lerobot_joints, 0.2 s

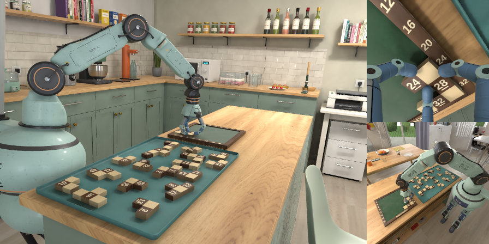R joints 36 48 79 6 49 -145, 463 -350 876, -1 2 -100, -27 96 2, 36, tips 0 -26 132, 23 13 132, -23 13 132. Torso joints 291. Base. Camera -690 -880 1245, 87 43 -24, 45 -89 5
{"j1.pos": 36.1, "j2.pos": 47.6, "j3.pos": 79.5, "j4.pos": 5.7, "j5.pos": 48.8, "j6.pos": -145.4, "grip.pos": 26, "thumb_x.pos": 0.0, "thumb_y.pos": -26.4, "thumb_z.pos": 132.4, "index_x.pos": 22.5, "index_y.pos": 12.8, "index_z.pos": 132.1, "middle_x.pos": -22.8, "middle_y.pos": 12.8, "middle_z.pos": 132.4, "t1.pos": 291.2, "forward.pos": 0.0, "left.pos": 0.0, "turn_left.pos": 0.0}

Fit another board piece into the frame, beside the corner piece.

{"j1.pos": 36.1, "j2.pos": 47.6, "j3.pos": 79.5, "j4.pos": 5.7, "j5.pos": 48.8, "j6.pos": -145.4, "grip.pos": 26, "thumb_x.pos": 0.0, "thumb_y.pos": -27.4, "thumb_z.pos": 132.4, "index_x.pos": 23.6, "index_y.pos": 13.8, "index_z.pos": 132.1, "middle_x.pos": -23.8, "middle_y.pos": 13.8, "middle_z.pos": 132.4, "t1.pos": 291.2, "forward.pos": 0.0, "left.pos": 0.1, "turn_left.pos": 0.0}
